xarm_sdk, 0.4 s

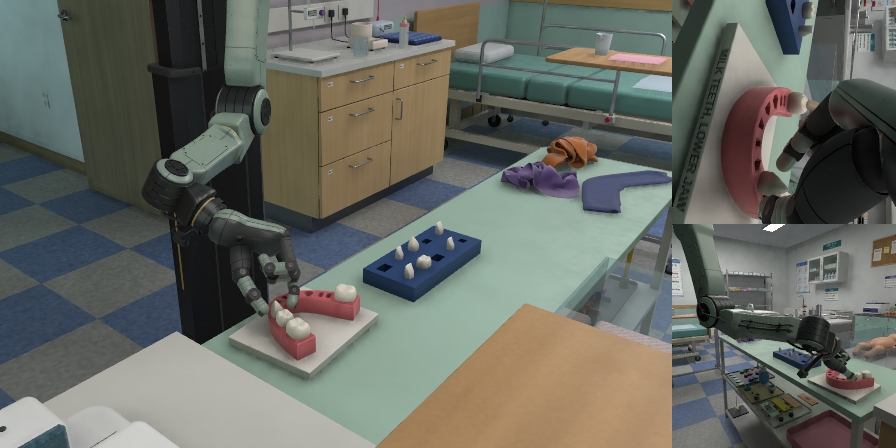R 499 -322 70, 70 -26 -66, 38 93 3, 16, tips 20 32 149, 21 81 151, 8 54 85, -13 49 78. Camera 1185 -882 605, -64 65 -41, 71 70 0
arm.set_servo_cartesian([499.4, -321.9, 69.8, 177.3, 48.4, 155.8])
arm.set_gripper_position(119)
arm.move_thumb(19.8, 32.2, 149.0)
arm.move_index(20.6, 80.7, 150.5)
arm.move_middle(7.9, 54.0, 84.8)
arm.move_ring(-13.2, 48.7, 78.2)

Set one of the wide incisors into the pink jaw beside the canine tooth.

arm.set_servo_cartesian([516.9, -312.7, 113.0, 177.3, 46.8, 151.9])
arm.set_gripper_position(113)
arm.move_thumb(19.8, 32.3, 149.0)
arm.move_index(20.6, 79.6, 150.5)
arm.move_middle(8.0, 53.8, 88.4)
arm.move_ring(-13.2, 48.4, 79.9)
